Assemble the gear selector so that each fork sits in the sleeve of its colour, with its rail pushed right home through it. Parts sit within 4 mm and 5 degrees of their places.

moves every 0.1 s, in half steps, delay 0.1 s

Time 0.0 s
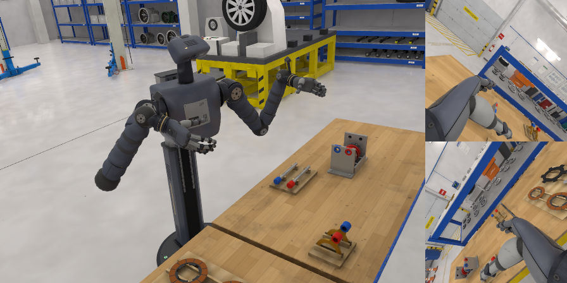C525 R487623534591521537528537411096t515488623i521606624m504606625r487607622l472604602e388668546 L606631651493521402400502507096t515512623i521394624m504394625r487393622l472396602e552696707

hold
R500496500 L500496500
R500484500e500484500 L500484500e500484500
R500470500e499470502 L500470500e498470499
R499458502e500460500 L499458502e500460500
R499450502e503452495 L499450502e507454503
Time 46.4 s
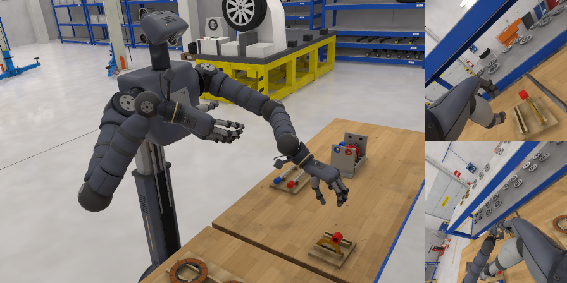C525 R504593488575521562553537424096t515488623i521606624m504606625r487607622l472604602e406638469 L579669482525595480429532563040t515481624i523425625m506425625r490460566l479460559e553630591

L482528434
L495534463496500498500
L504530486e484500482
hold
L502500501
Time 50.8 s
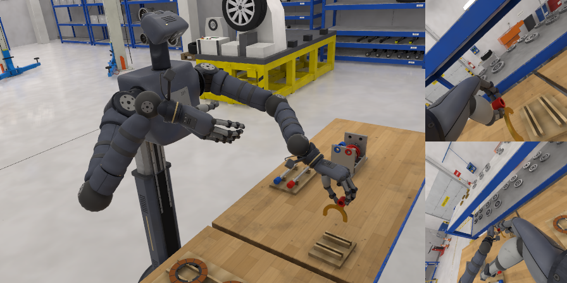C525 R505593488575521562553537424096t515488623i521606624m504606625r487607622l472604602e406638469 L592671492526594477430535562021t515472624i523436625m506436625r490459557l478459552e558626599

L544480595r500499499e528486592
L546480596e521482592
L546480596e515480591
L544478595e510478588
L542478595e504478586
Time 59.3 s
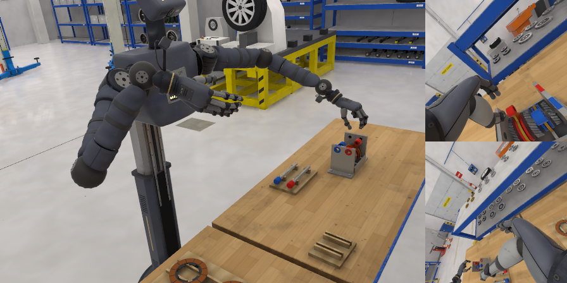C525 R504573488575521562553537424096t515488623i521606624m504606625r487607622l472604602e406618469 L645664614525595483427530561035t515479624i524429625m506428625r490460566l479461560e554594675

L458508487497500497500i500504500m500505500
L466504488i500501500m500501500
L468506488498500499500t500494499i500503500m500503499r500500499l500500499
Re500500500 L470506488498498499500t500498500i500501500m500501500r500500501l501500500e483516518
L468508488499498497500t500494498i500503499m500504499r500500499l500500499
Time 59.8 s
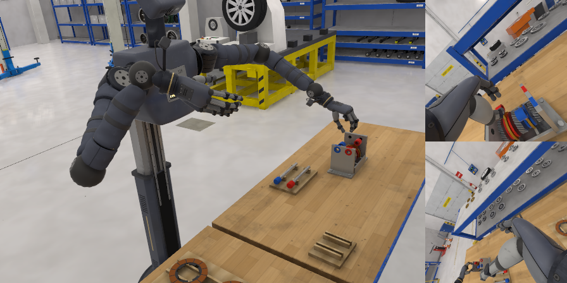C525 R504573488575521562553537424096t515488623i521606624m504606625r487607622l472604602e405618470 L635666611526594480428533561022t515471624i524434625m507434625r490460565l479461559e552589679

L470500493t500502500i500501500m500500501r500500501l500500501
L473494492497498497500
L462506487495500496500i500499501
L452510484
L448510483497500497500
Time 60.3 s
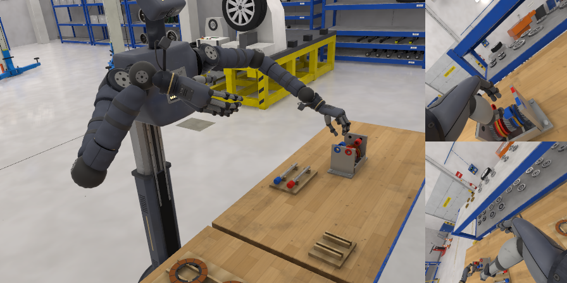C525 R504573488575521562553537424096t515488623i521606624m504606625r487607622l472604602e406618469 L626668608529593479428536560022t515471624i524435625m507435626r490460566l479461560e546596684

L445510481495500496500
L430516476495500496500
L418516473494500495500
L406518470494500495500
L400520469494500493500
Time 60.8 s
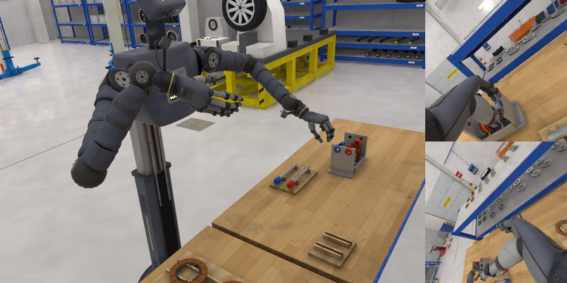C525 R504573488575521562553537424096t515488623i521606624m504606625r487607622l472604602e406618469 L607671601533591474430542558022t515472624i524434626m507435626r490460566l479461560e539602690

L399522466493500492500
L399522466493500492500
L399520466494500493500
L400522464494500493500
L417536461494500495500
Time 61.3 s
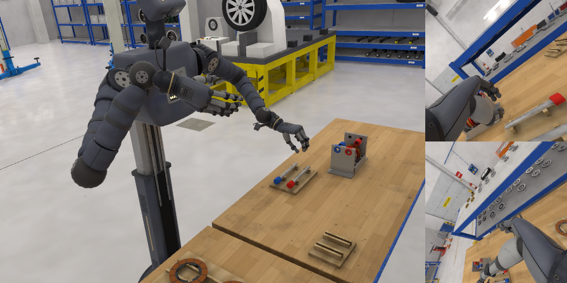C525 R504573488575521562553537424096t515488623i521606624m504606625r487607622l472604602e406618469 L578677592539587469433550555022t515472624i524434626m507435626r490460566l479461560e524618693

L442556458494500495500e437580469
R500500500 L475558464e460564464
L503548475
L510530487
hold
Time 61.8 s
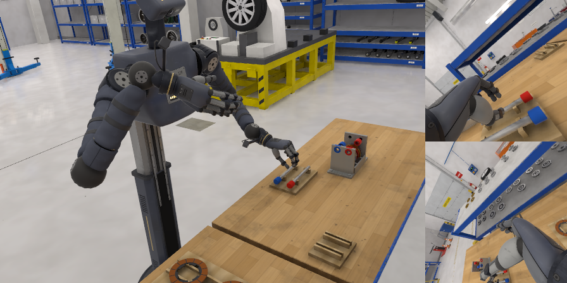C525 R504573488575521562553537424096t515488623i521606624m504606625r487607622l472604602e406618469 L569689583542584466435554553022t515472624i524434626m507435626r490460566l479461560e510636686

L500500500
hold
hold
hold
L509516495
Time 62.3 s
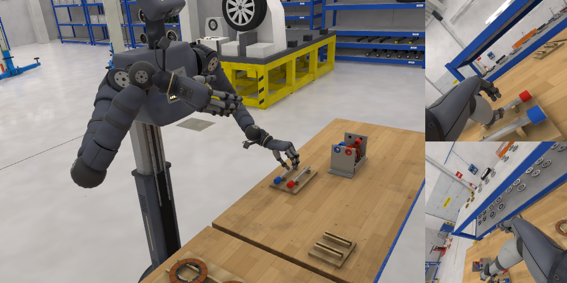C525 R504573488575521562553537424096t515488623i521606624m504606625r487607622l472604602e406618469 L569690583542584466435554553022t515472624i524434626m507435626r490460566l479461560e510637685

L516530490
L517534486
L517534486
L515532487
L511524490
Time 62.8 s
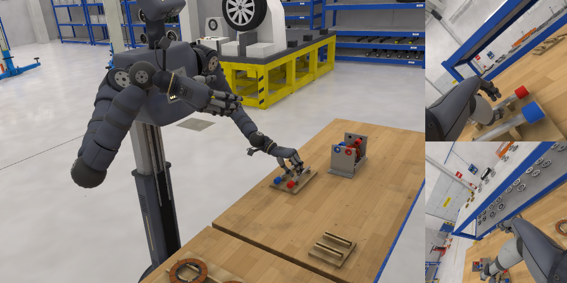C525 R504573488575521562553537424096t515488623i521606624m504606625r487607622l472604602e406618469 L573698580542584466435554553022t515472624i524434626m507435626r490460566l479461560e508643679

L507514494
hold
hold
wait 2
Lt500496501i500506500m500506500
hold
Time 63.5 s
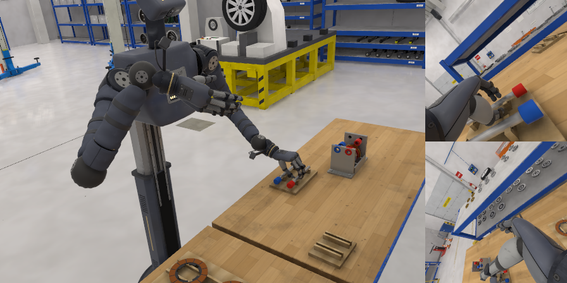C525 R504573488575521562553537424096t515488623i521606624m504606625r487607622l472604602e406618469 L575701578542584466435554553022t515472624i524435626m507435626r490460566l479461560e508645676

Lt500495500i500506499m500506499
Lt500494500i500506500m500506500
Lt500494500i500506500m500501500
Lt500495498i500502499m500502498l500500499
Lt501488495i499505497m499506496r500500498l500500497
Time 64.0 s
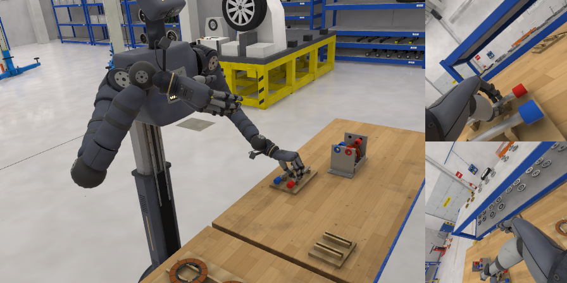C525 R504573488575521562553537424096t515488623i521606624m504606625r487607622l472604602e406618469 L575700578542584466435554553011t515467626i524442627m507441626r490460566l479461560e508645676

Lt502480492i498508496m499510495r500500497l501500497
Lt502480492i498510496
Lt502481493i498511496m499510496r500500497l501499497
Lr500500497
hold
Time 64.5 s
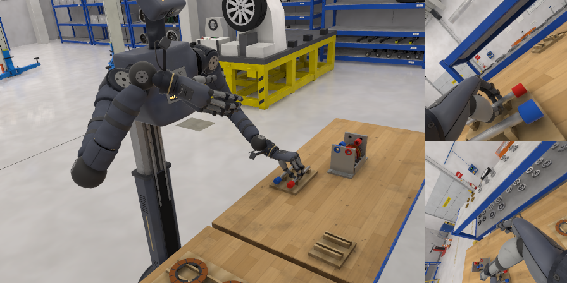C525 R504573488575521562553537424096t515488623i521606624m504606625r487607622l472604602e406618469 L575701578542584466435554553009t515465624i524441625m506441625r490460562l479460556e508645676

L499490502r500500497l500500498
L499476502
L500458500
L501446498r500499498l500499498e534468522
L516440490e547470513
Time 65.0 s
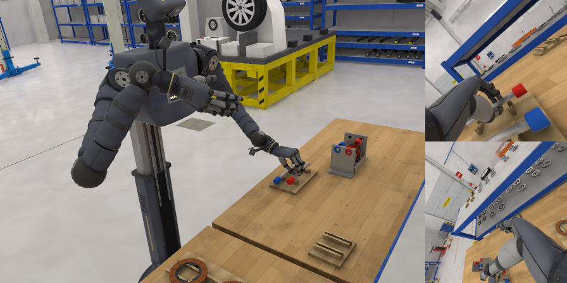C525 R504573488575521562553537424096t515488623i521606624m504606625r487607622l472604602e406618469 L575695578542584466434554553009t515466624i524442625m506442625r491460559l479460553e510643678

L540448475e557480491
L563462459497500501500r499499498l500499499e561492469
L574476450e560500455
L577482448e558502447
L578482450r500498499e555500444
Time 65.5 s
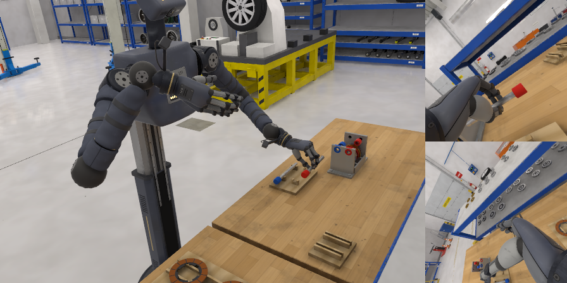C525 R505573488575521562553537424096t515488623i521606624m504606625r487607622l472604602e406618469 L589684568542584465434554552009t515466624i524442625m506442625r490459556l478458551e525639674

L578482466497500501500e548492454
L573486490e539484472
L560490513
L541494526
L522496524
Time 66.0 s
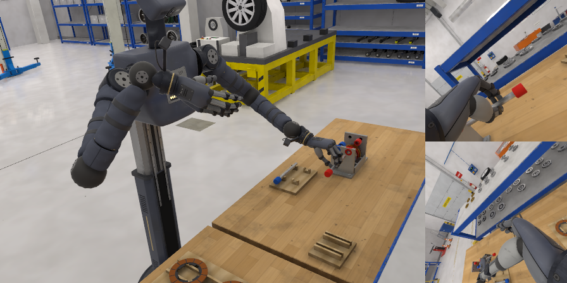C525 R505573488575521562553537424096t515488623i521606624m504606625r487607622l472604602e406618469 L609682564541584464434554552009t515466624i524442625m506442625r490457556l478458551e537636663

L506498511
hold
hold
hold
hold
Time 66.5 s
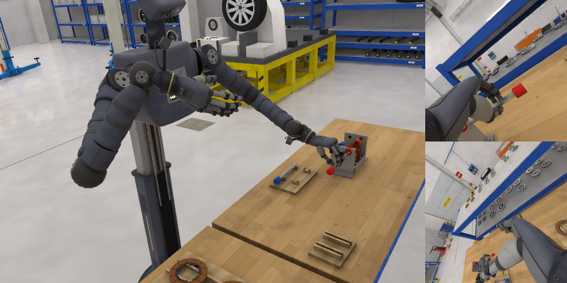C525 R504573488575521562553537424096t515488623i521606624m504606625r487607622l472604602e406618469 L611681566541584464434554552009t515466624i524442625m506442625r490457556l478458551e537635665

hold
L505496509503500499500
L510496516503502497500
L514496517
L514498517
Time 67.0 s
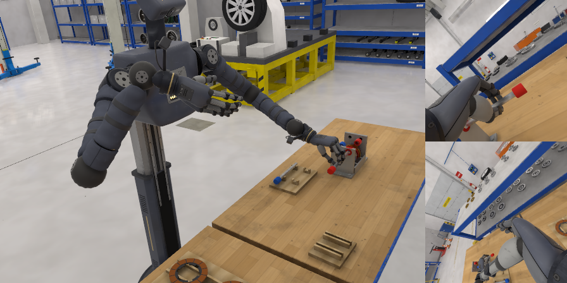C525 R504573488575521562553537424096t515488623i521606624m504606625r487607622l472604602e406618469 L612681568542584465435554553009t515466624i524442625m506442625r490457556l478458551e538634665

L517498521
L519498526
L524496533
L530496540
L532498541
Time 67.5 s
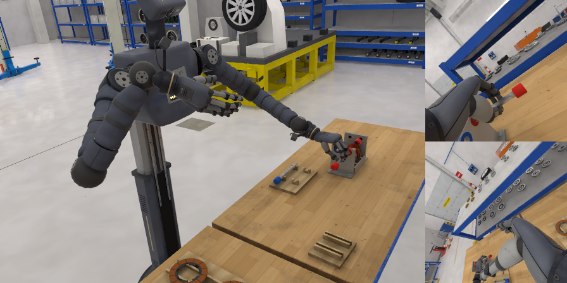C525 R504573488575521562553537424096t515488623i521606624m504606625r487607622l472604602e406618469 L617681574542584465435554553009t515466624i524442625m506442625r490457556l478458551e539632668

L532498541
L529498538
L523498531
L512496517i497511496
L504496506
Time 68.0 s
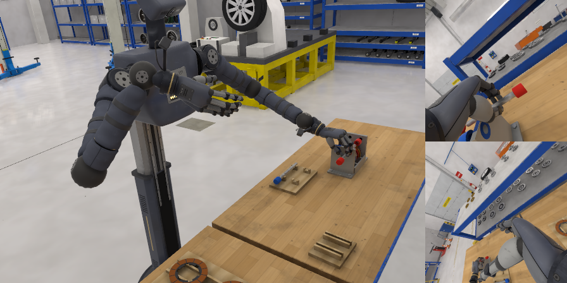C525 R504573488575521562553537424096t515488623i521606624m504606625r487607622l472604602e406618469 L626681585542584465435554553009t515466624i524442625m506442625r490457556l478458551e540628670

hold
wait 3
L498498499t501485495i499508497m500507497
Lt500495499i500503499m500502499
Lt500501500i500499500m500499500
Lt500502500i500498500m500498500
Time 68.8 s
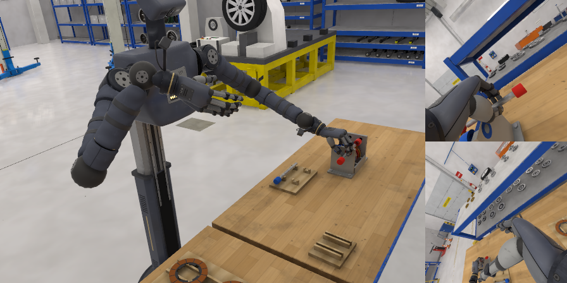C525 R504573488575521562553537424096t515488623i521606624m504606625r487607622l472604602e406618469 L626681585542584465435554553009t515466624i523442625m506442625r490457556l478458551e540628671

Lt500502499i500496500m500496500
Lt500503499i500495500m500495500
Lt500511500i500488500m500488500r500502504l501502502
Lt500512500i500487500m500487500r500501504l500501503
Lr500502507l501502506
